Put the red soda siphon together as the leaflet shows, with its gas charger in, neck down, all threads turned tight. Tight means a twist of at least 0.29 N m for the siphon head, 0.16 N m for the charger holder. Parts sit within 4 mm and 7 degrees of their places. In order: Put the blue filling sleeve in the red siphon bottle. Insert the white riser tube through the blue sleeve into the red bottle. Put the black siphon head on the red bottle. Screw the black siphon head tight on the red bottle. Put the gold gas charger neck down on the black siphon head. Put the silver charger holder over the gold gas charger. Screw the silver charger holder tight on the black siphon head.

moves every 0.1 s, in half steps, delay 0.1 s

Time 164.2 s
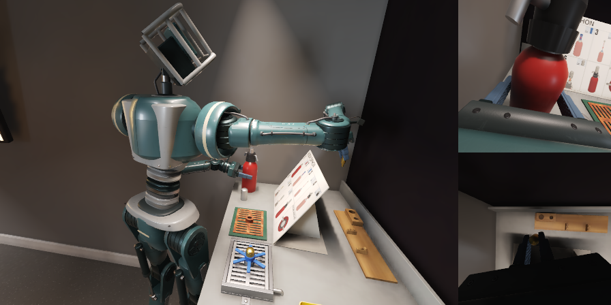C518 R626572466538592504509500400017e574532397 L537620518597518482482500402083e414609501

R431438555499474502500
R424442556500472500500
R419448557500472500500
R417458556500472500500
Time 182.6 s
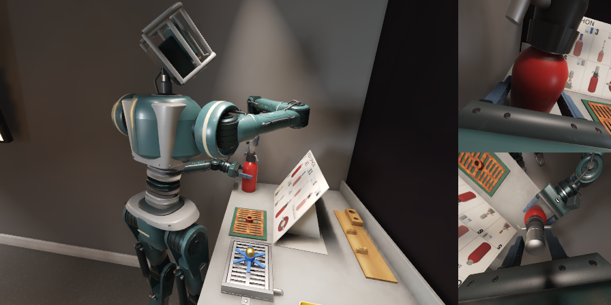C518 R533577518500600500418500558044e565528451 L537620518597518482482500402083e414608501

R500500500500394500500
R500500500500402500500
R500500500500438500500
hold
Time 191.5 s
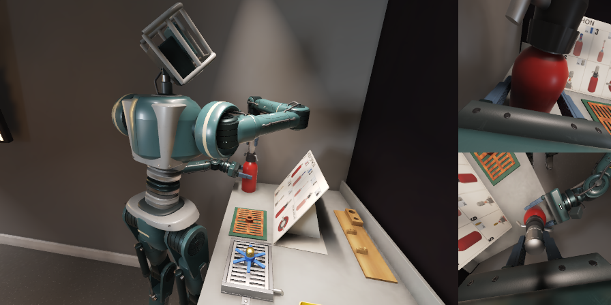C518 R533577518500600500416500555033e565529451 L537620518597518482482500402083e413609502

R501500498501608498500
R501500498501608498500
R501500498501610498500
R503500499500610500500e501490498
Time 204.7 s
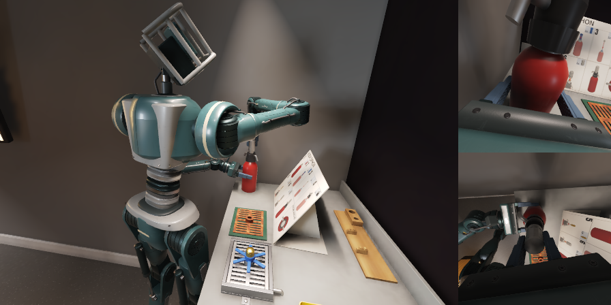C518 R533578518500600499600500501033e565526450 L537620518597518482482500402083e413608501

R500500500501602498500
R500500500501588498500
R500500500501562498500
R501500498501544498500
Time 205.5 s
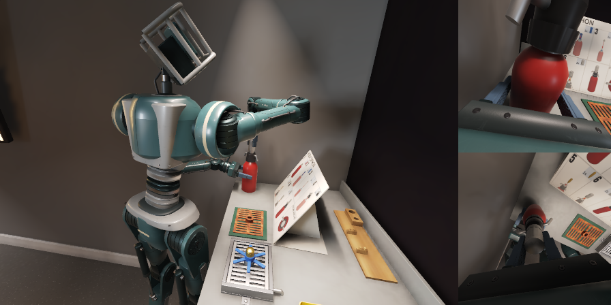C518 R533578518499600500548500412033e565523450 L537620518597518481481500402083e413608501

R501500498501540498500
R501500498500534500500
R500500500500496500500 L500500500500500500500
hold
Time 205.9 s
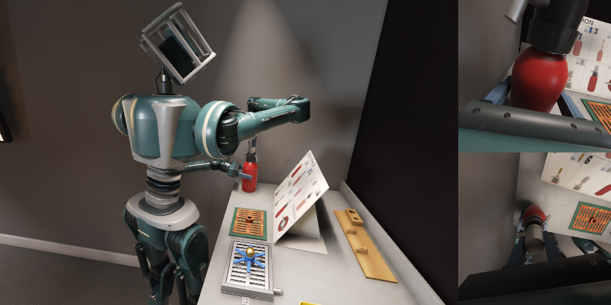C518 R533578518500600500526500404033e564523450 L537620518596518481481500402083e414608502

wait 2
R498500499500500500504
R498500499500500500490
R498500499500510500500
R498500499500524500500
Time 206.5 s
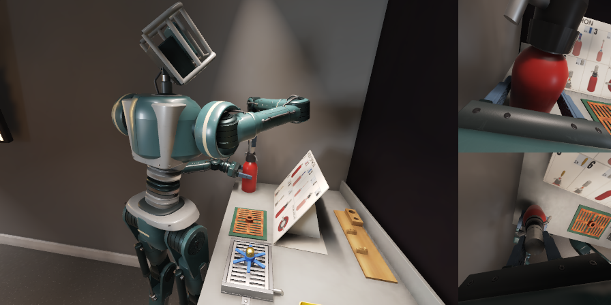C518 R533578518500600500532500405033e564523450 L537620518597518481481500402083e413608501

R500500500500532500500
R500500500500536500500
R500500500500536500500
R500500500500534500500
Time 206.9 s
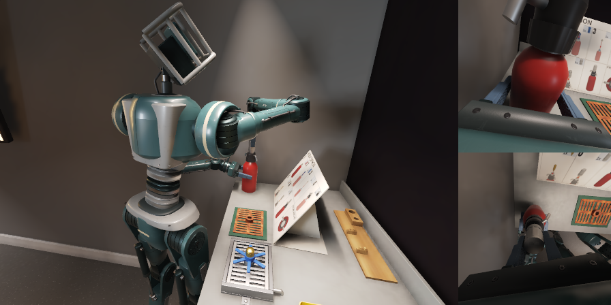C518 R533578518500600500511500401034e564523450 L537620517596518479479499402083e414608502

R503500499500534500500
R503500499500534500500
R500500500500534500500
R500500500500534500500
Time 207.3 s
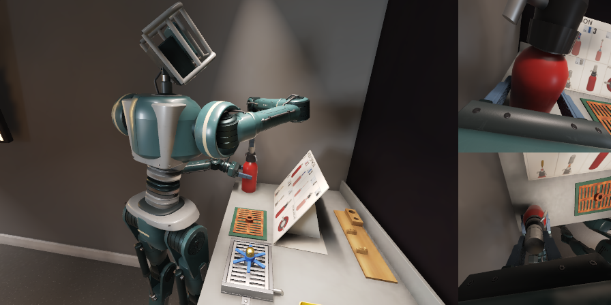C518 R533578518500600500486500401033e564522450 L537620517596518480480500402083e414608502

R500500500500522500500
R500500500500510500500
hold
hold
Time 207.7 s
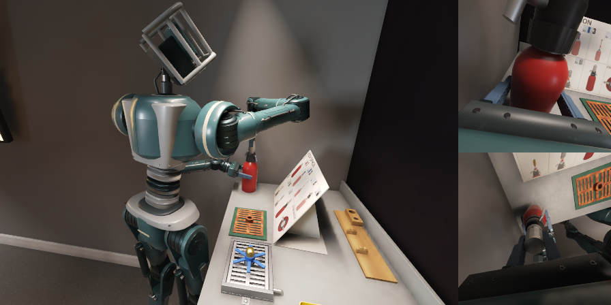C518 R533578518500600500474500403033e564522450 L537620517596518479479500402083e414608502

R501500498500504500511
hold
hold
hold
hold
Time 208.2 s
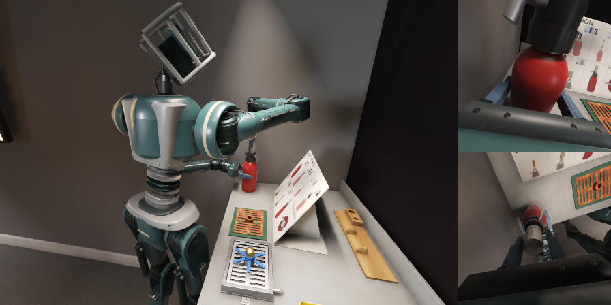C518 R533578518500600500473500404044e564522450 L537620518596518481481499402083e414608502

hold
L500500500500500500525
hold
hold
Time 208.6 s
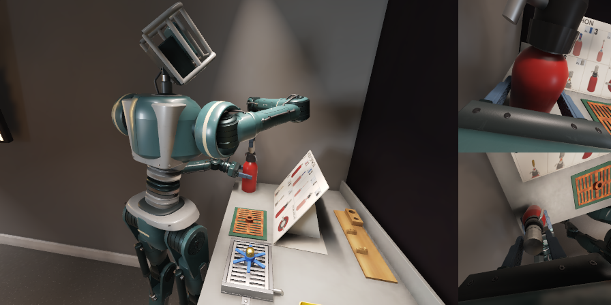C518 R533578518500600500473500404044e564522450 L537620518596518481481499402085e414608502

hold
hold
hold
hold
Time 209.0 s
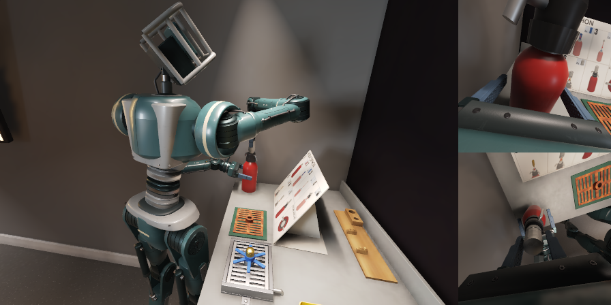C518 R533578518500600500473500404044e564522450 L537620518596518481481499402108e414608502

hold
R500498500 L498500499
R500490500 L489498500
R500480500 L479496504
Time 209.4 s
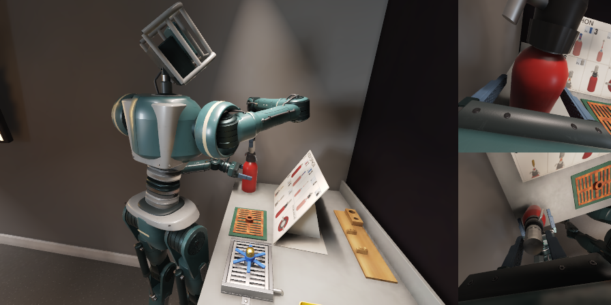C518 R533578518500600500473500404044e564522450 L537620518596518481481499402108e413608502

R498464499 L461492509
R496452494502500501540 L445490511
R493448475500500500540 L432488510
R487448455500500500540 L426486510
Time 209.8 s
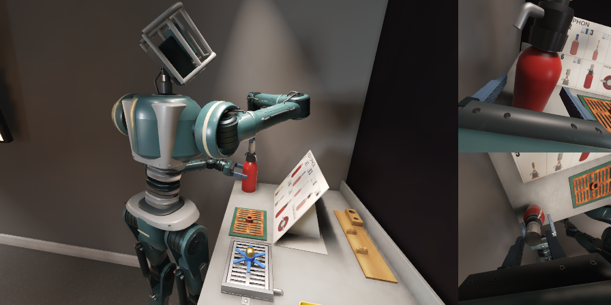C518 R532571517500600500473500404045e564519449 L529618519596518481481499402108e406609502

R478454434500500500540e513472454 L421480501
R473460416499500502540e516474444 L416476488
R471466411499500502536 L412472473
R474472419 L410468466
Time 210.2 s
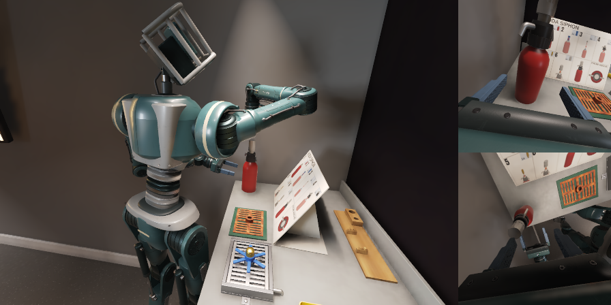C518 R528561503500600501473501404081e567513439 L511614519596519481481500402108e388608502

R480480439 L415470464
R486486461 L425472466e422478473
R495494482 L445480472
L466488483
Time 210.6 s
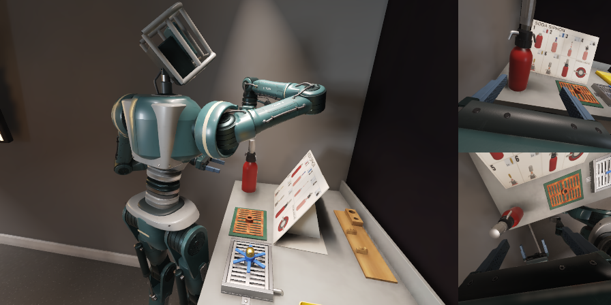C518 R523556490500600501473501404108e569511431 L492607511596519481481499402108e369603498

L485494494
L496498498
L500500500
hold
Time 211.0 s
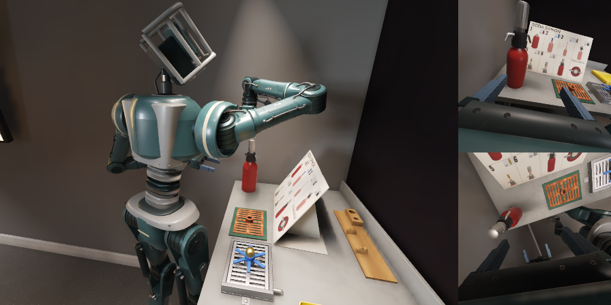C518 R524556489500600501473500404108e569511430 L488606509596518481481500402108e364601496

hold
hold
hold
hold
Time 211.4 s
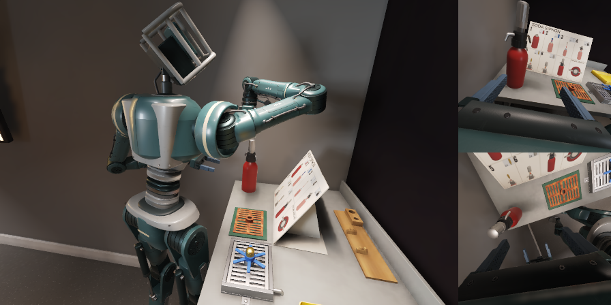C518 R523556489500600500473500404108e569511430 L488606509596518481481499402108e364601496

hold
hold
hold
hold
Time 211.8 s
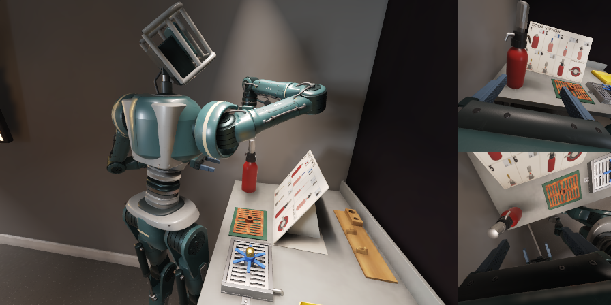C518 R523556489500600500473500404108e569511430 L488606509596518481481499402108e364601496

done
